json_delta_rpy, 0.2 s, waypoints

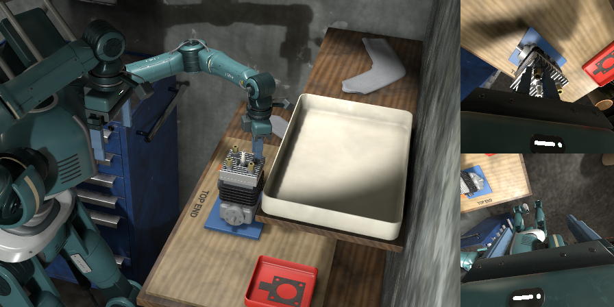R 311 -166 527, 0 0 -100, 0 -100 0, 110. L 503 285 220, 1 0 -100, 46 -89 1, 22. Base. Camera 799 -1071 1240, -21 77 -60, 96 29 3

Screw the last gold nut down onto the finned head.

{"right": {"position": {"x": 0.3, "y": 0.0, "z": 0.1}}, "left": {"position": {"x": 0.0, "y": 0.1, "z": 0.0}, "rotation": {"roll": -0.5, "pitch": 0.1, "yaw": 26.5}}, "base": {"forward": 0.0, "left": -0.1, "turn_left": 0.0}}
